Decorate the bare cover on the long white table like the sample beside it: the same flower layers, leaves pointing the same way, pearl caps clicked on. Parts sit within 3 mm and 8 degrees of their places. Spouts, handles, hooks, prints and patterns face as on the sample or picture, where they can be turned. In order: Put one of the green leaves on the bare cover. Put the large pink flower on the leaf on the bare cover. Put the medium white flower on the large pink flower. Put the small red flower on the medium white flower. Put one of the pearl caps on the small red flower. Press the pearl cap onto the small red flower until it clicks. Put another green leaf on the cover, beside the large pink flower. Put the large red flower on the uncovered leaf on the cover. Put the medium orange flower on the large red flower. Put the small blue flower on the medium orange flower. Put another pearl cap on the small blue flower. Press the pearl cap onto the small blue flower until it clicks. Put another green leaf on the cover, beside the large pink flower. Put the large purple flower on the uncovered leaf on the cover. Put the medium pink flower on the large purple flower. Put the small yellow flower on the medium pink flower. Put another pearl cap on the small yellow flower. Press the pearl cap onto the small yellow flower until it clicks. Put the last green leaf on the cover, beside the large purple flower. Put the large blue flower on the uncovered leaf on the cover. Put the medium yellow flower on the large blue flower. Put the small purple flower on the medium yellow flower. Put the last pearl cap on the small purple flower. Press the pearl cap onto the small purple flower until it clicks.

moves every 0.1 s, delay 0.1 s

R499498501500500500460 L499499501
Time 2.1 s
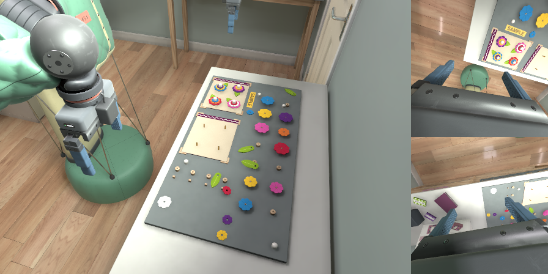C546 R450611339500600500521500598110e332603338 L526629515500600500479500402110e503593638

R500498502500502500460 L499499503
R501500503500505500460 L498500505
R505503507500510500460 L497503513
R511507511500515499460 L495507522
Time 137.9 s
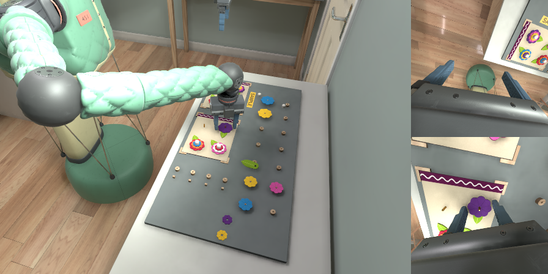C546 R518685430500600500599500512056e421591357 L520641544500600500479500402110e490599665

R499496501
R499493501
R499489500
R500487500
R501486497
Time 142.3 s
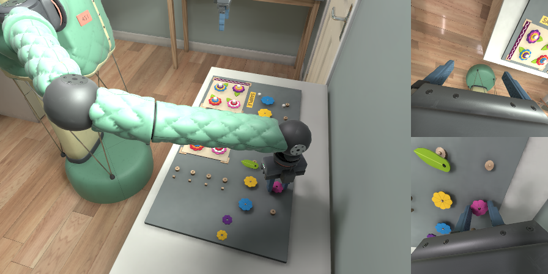C546 R553685365500600500599500516036e429598361 L520641544500600500479500402110e490599666

R499490502
R498486503500499500500
R496484506500498500500
R491485515500496500500
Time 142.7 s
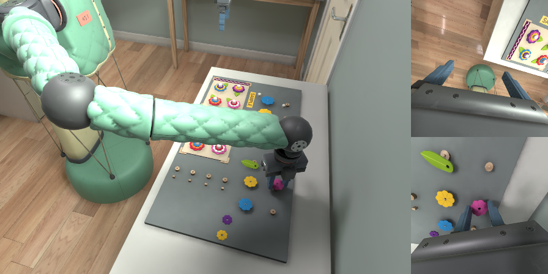C546 R553681366500600500598500518036e428596361 L520641543500600500479500402110e490599666

R486487526500495500500
R480492536500494500500
R475496544500494500500e495497497
R474499548500494500500e498496499
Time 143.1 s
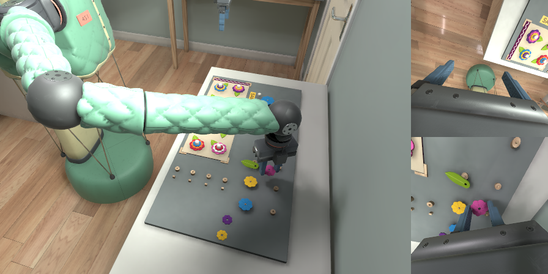C546 R545678380500600500597500526036e422593357 L520641544500600500479500402110e490599666

R474498548500494500500
R473498549500494501500
R473498549500494501500
R473498548501494500500
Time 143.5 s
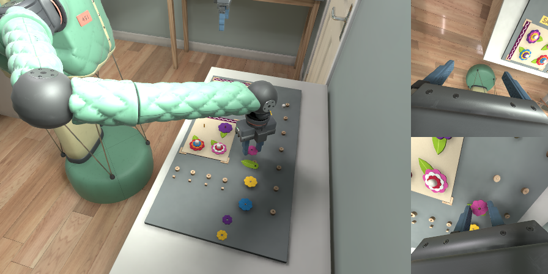C546 R535677400500600499594500534036e419591356 L520641544500600500479500402110e490600666

R473499548501494500500e505498503
R474499546500494500500
R477500543500494501500
R482501532501494501500
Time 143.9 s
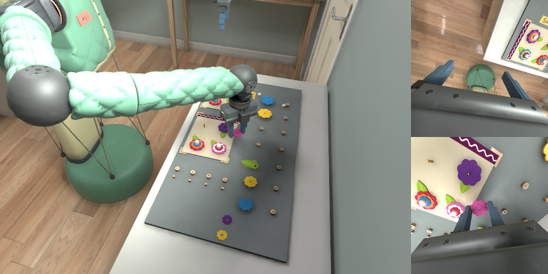C546 R524678419500600499591500542036e418590356 L520641544500600500479500402110e490599665

R488501522501494500500
R493501512500496500500
R497500504500497500500
hold
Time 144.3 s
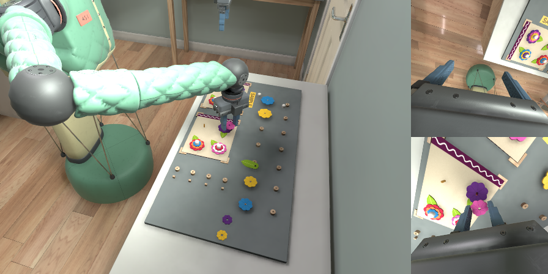C546 R521679425500600500588500548036e419590356 L520641544500600500479500402110e490599665

hold
hold
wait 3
R497499504
R495500508
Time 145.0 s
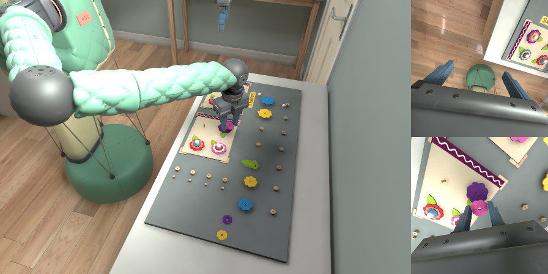C546 R521679425500600500587500549036e419590356 L520641544500600500479500402110e490599666

R494501511
R494502511
R495503509
R496504506
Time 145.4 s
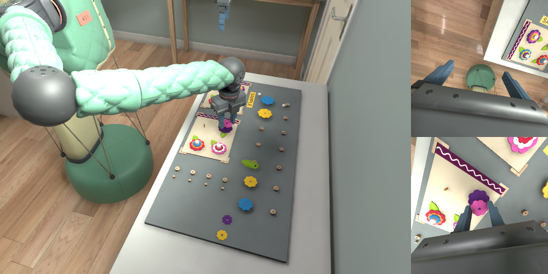C546 R519680429500600500587500549036e420591356 L520641544500600500479500402110e490599666

R497505504500499500500e510502506
R498505502
R499504501
R499503500
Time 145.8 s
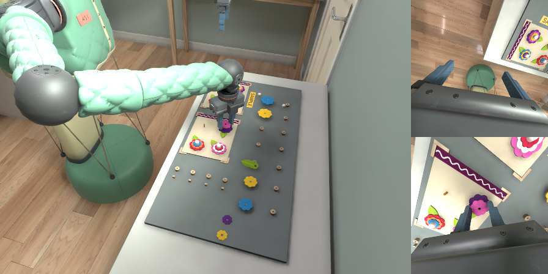C546 R518683430500600500587500549036e421590357 L520641544500600500479500402110e490599665

R500501500
R500500500
R499500501
R499501501500500500508
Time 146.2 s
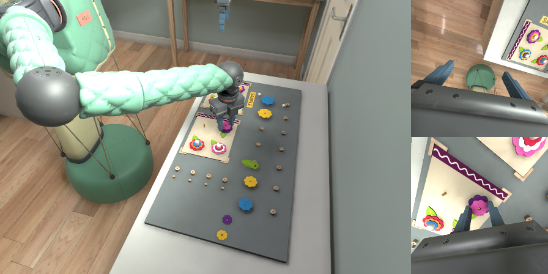C546 R518684430500600500587500549036e421591357 L520641544500600500479500402110e490599665

hold
hold
hold
hold
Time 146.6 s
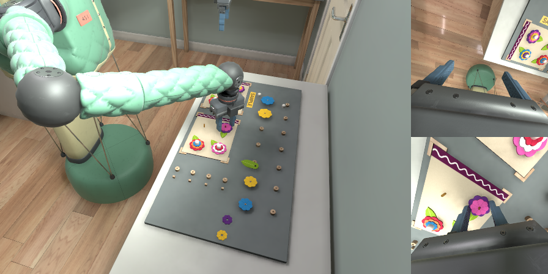C546 R518685430500600500587500549044e421592357 L520641544500600500479500402110e490599665

hold
R499495500
R499491500
R499486500
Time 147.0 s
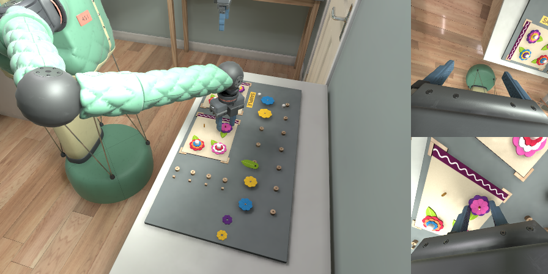C546 R518683430500600500587500549044e421591357 L520641544500600500479500402110e490599665

R499484499
R498486493
R497490484500500500490
R497494470500499500500e489500494
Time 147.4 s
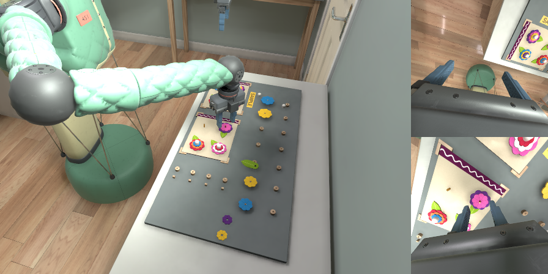C546 R518678427500600500587500549044e418590355 L520641544500600500479500402110e490599665

R496497458
R496498451500499500500
R495498448
R495498447499499500500e482506491
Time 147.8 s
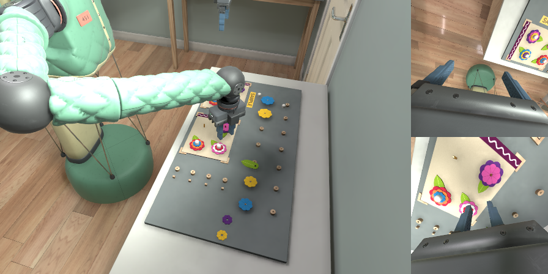C546 R517678407500600501586500551034e407591350 L520641544500600500479500402110e490600665

R495498446499499500500e483505492
R496498448e487505494
R496499448500499500500e486505494
R496499448e488506495
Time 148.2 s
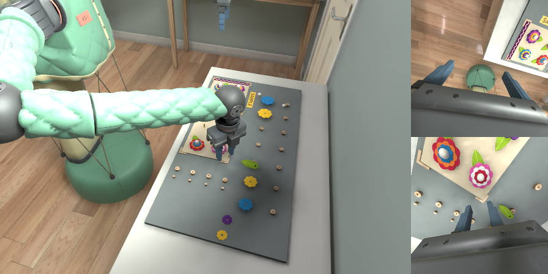C546 R515678385500600500585500552034e397593346 L520641544500600500479500402110e490600666

R495498448499499500500e490506496
R495498448499499500500e493506497
R496498448e495504498
R495498448500499500500e498503499
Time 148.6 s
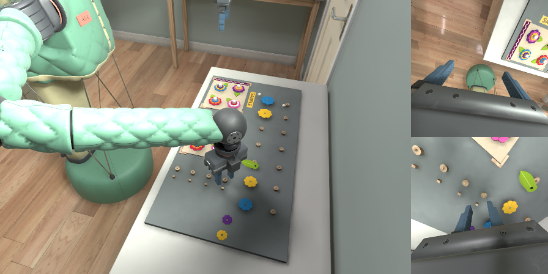C546 R514678362500600500585500553034e391594343 L520641543500600500479500402110e490599666

R495498449499498500500
R496498449
R496498450499499500500
R496500457
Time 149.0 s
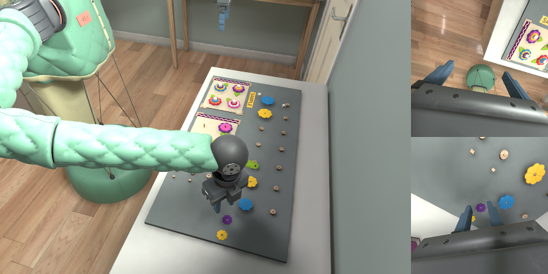C546 R512678340500600500584500555034e387596342 L520641543500600500479500402110e490600666

R496501465500499500500
R498503479
R498505489499499499500
R499504498
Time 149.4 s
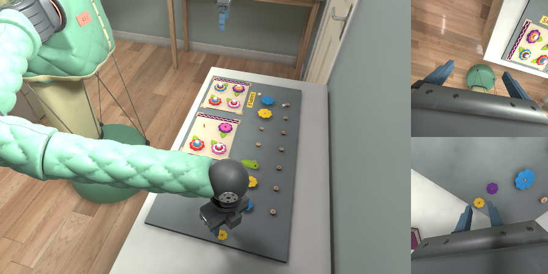C546 R511680329500600500583500556034e387598342 L520641543500600500479500402110e490600666

R499502500e511498503
Re512500503
hold
hold
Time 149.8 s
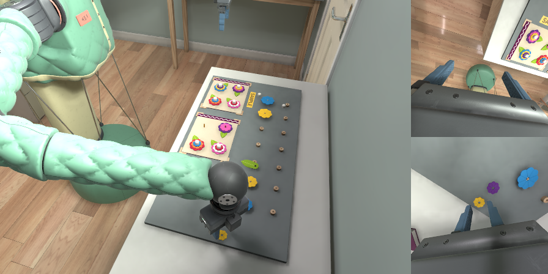C546 R511681329500600500583500556034e387598342 L520641544500600500479500402110e490600666

hold
hold
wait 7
R499502501500499500500
R499507501
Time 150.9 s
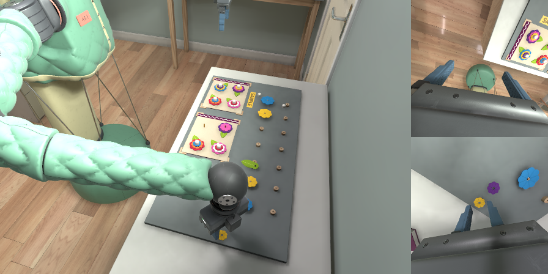C546 R511682329500600500582500557034e387598342 L520641544500600500479500402110e490600666

R499510501
R499509501
R499506501
R499502501
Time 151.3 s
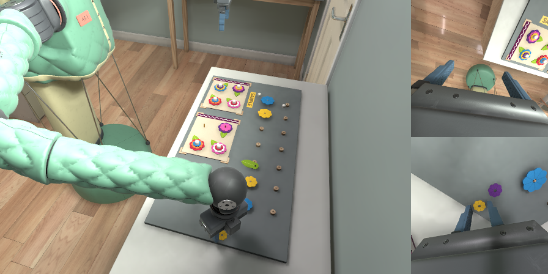C546 R511686329500600500582500557034e388599342 L520641543500600500479500402110e490600666

hold
R499498501500500500490
hold
hold
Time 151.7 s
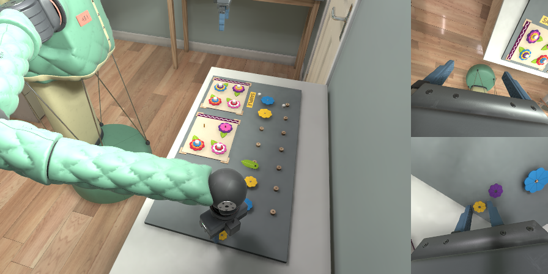C546 R511687329500600500582500557033e388600342 L520641544500600500479500402110e490600666

hold
hold
R499495502
R499492502
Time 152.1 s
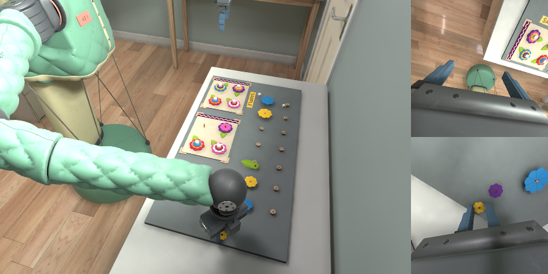C546 R511686329500600500582500557025e388600342 L520641543500600500479500402110e490600666

R499487501
R499484502
R500483506500499500500
R501484513500498500500e509494503
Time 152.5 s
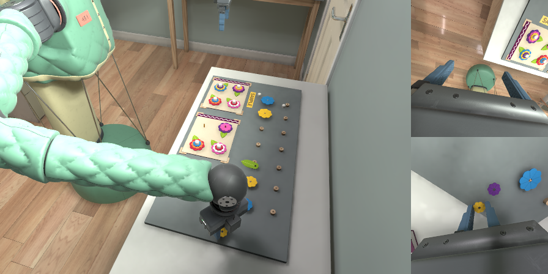C546 R511681330500600500582500557025e387598342 L520641543500600500479500402110e490600666

R502487526500497500500e509495503
R503489538500496500500e511497503
R503494549500496501500e513498504
R504497555500496500500e516497505
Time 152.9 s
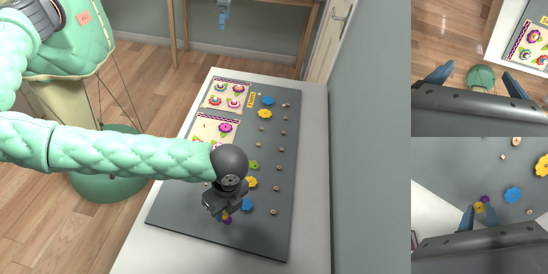C546 R513677344500600500579500562025e388596342 L520641544500600500479500402110e490599666

R504499556500496500500e518497506
R504497555500496500500e521496507
R504497557500496500500
R504498557501496500500
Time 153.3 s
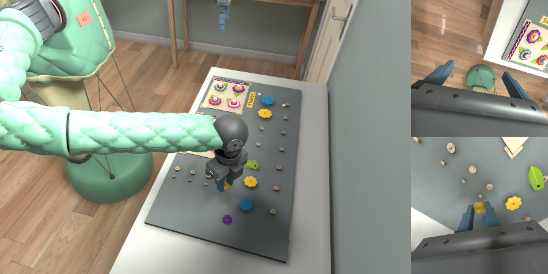C546 R515677368500600499575500566025e393594344 L520641544500600500479500402110e490600666

R504498556501496500500
R504499555500496500500e530497511
R504498556500496500500e530494512
R505497557500496500500
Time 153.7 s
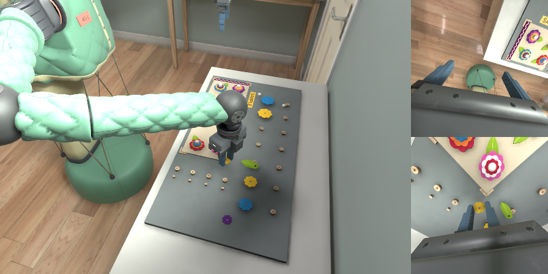C546 R517677391500600500571500570025e401592347 L520641543500600500479500402110e490599666

R504499557500496500500
R504499556501496500500
R504498555501496500500e534496517
R503499549500496500500
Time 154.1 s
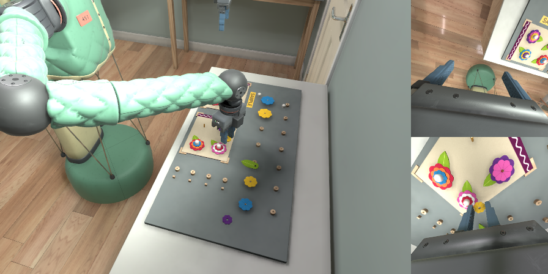C546 R519678414500600500567500574025e412591352 L520641543500600500479500402110e490600665

R502500538500496500500
R501501526500496500500
R500500513500497500500
R500500504500498500500
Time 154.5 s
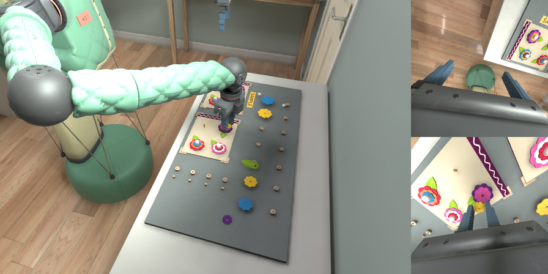C546 R520678426500600499563501578025e419590356 L520641544500600500479500402110e490600665

hold
R499499500
hold
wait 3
R499499500
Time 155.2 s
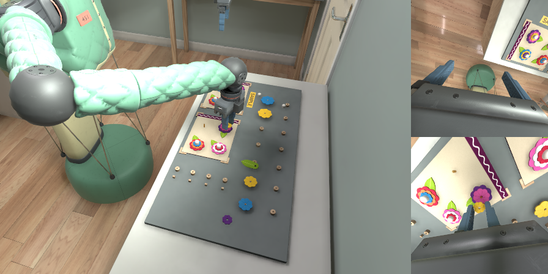C546 R520679426500600500562500578025e419590356 L520641544500600500479500402110e490600666

R499499499
hold
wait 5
R497500505
R495502510500499500500
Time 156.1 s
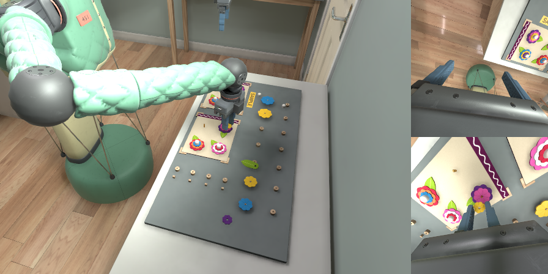C546 R520679426500600500562500578025e419590356 L520641544500600500479500402110e490600665

R495504511
R496505509
R498506505
R499505502
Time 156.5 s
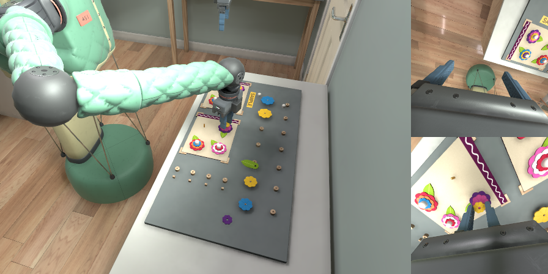C546 R518681429500600500562501579025e420591356 L520641544500600500479500402110e490600665

R499503501
R499501501
R499501500
R499501500500500499508
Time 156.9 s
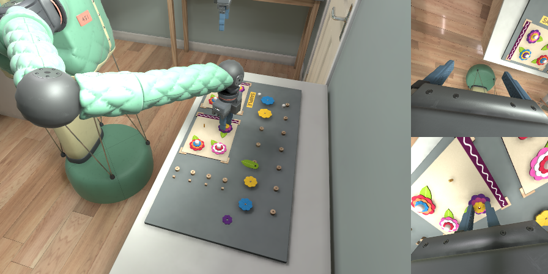C546 R518683430500600500562500579025e421592357 L520641544500600500479500402110e490600665

hold
hold
hold
hold
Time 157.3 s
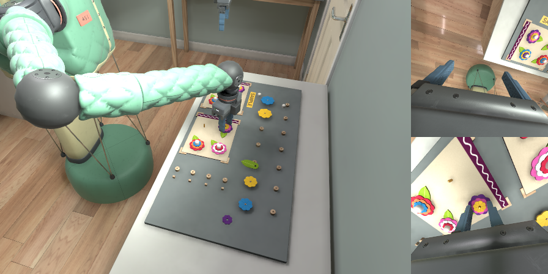C546 R518684429500600500562500579033e420592356 L520641544500600500479500402110e490600665

R499499501
hold
hold
hold
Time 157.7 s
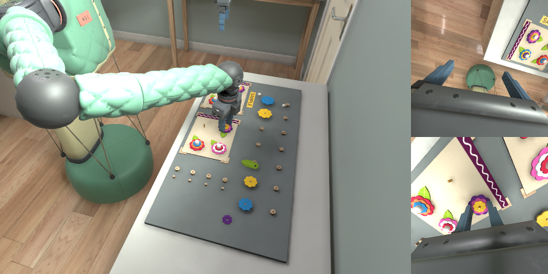C546 R518684430500600500562500579033e421592356 L520641544500600500479500402110e490600665

R499495500
R499492500
R499488501e506497504
R500486502e507494505
R503486506500499500500
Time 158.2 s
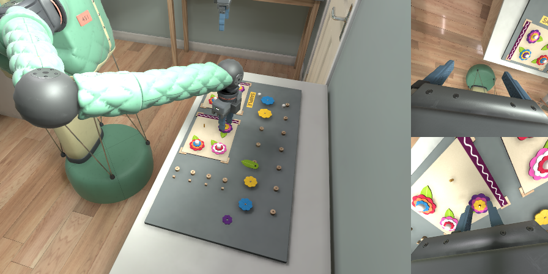C546 R518681430500600500562500579033e420590357 L520641544500600500479500402110e490599665

R507490511500497500488
R515494521500496500500
R521498529500496500500
R526499537500496500500
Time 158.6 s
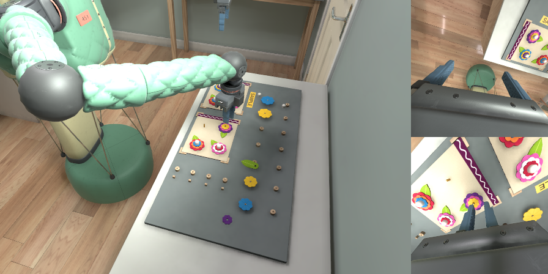C546 R523678436500600500558500581021e428589362 L520641544500600500479500402110e490599666

R529498540500495500500e543500533
R530498541500495500500
R529498540500496500500
R529498541500496499500
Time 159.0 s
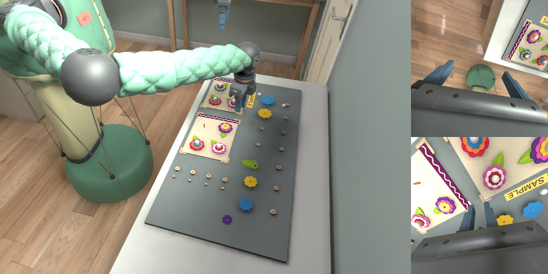C546 R535678452499600500553500585021e444589375 L520641544500600500479500402110e490600665

R529498539500496499500
R528498538500495500500e536507539
R528499539500495500500e535506541
R524500534500495499500e530508537
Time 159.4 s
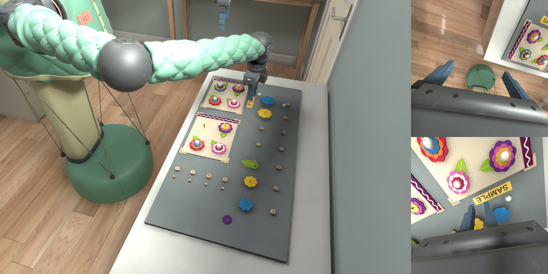C546 R548678469499600500547501588021e458590390 L520641544500600500479500402110e490599666

R519502526500496499500e523510530
R512504517501496499500
R505505508501496500500
R501505501500497500500
